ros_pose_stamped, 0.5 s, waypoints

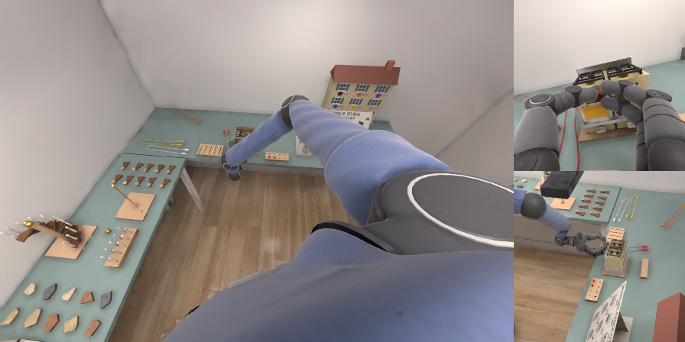R 918 -377 122, 82 -57 -2, -55 -78 -28, 3, tips 0 -14 159, 15 10 159, -15 13 161. Base. Camera 124 -43 935, 53 -30 -80, -49 -87 0
pose: {position: {x: 0.9177, y: -0.3773, z: 0.1225}, orientation: {x: 0.643, y: -0.309, z: 0.692, w: 0.114}}
gripper: {position: 0.0033}
thumb: {thumb_x: 0.0000, thumb_y: -0.0142, thumb_z: 0.1590}
index: {index_x: 0.0152, index_y: 0.0101, index_z: 0.1593}
middle: {middle_x: -0.0152, middle_y: 0.0131, middle_z: 0.1610}
base: {forward: 0.0000, left: 0.0000, turn_left: 0.000}

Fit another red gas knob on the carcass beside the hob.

pose: {position: {x: 0.9204, y: -0.3782, z: 0.1229}, orientation: {x: 0.644, y: -0.304, z: 0.693, w: 0.109}}
gripper: {position: 0.0000}
thumb: {thumb_x: 0.0000, thumb_y: -0.0124, thumb_z: 0.1579}
index: {index_x: 0.0152, index_y: 0.0108, index_z: 0.1592}
middle: {middle_x: -0.0152, middle_y: 0.0092, middle_z: 0.1590}
base: {forward: -0.0008, left: -0.0001, turn_left: 0.000}
